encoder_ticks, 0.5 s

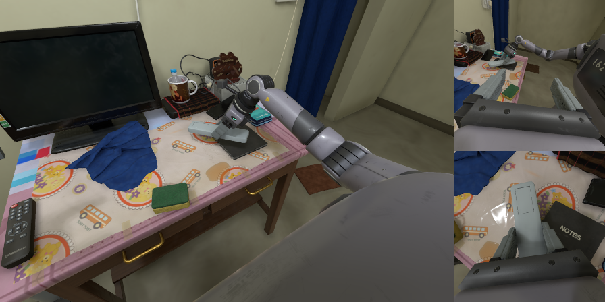R joints 47 36 -25 75 -116 78 -30, 607 -305 75, 44 39 -81, 66 -75 0, 51. L joints 40 47 -20 116 120 -64 142, 398 121 302, 5 -98 -19, -100 -6 2, 94. Torso joints 299. Camera 130 -44 470, 63 -39 -67, -52 -85 0
2578,2462,1767,2896,724,2932,1701,51,2507,2583,1825,3365,3417,1314,3662,94,299

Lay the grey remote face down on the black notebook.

2535,2502,1788,2887,626,2850,1879,41,2506,2584,1825,3365,3417,1314,3662,94,299
